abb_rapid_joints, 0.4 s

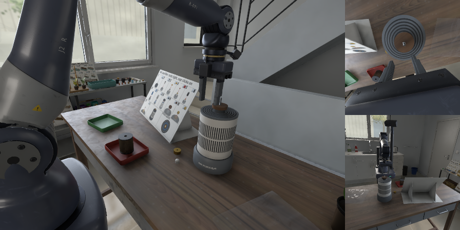R joints 4 31 72 0 77 -6, 540 -38 265, 0 -1 -100, 3 -100 1, 48. Torso joints 570. Base. Camera 104 -372 438, 59 70 -40, 77 -64 3
MoveAbsJ [4.4,30.7,72.3,-0.4,77.0,-6.3], vmax, fine, tool0;
g_MoveTo 48.1;
Set_torso [569.8];
Set_base [0.0,0.0,0.0];

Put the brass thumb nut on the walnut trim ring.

MoveAbsJ [-1.6,23.8,91.0,-0.1,65.4,-19.9], vmax, fine, tool0;
Set_base [0.1,0.0,0.0];
